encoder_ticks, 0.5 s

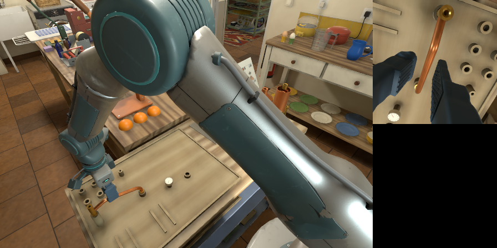R joints -14 44 98 -1 36 112, 597 141 139, 3 0 -100, 99 -12 3, 25. Torso joints 312. Base. Camera 148 234 738, 52 -55 -66, -74 -67 -3
1886,2550,3164,2034,2455,3327,25,312,0,0,2048

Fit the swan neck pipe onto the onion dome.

1887,2579,3159,2033,2431,3326,25,312,0,0,2048
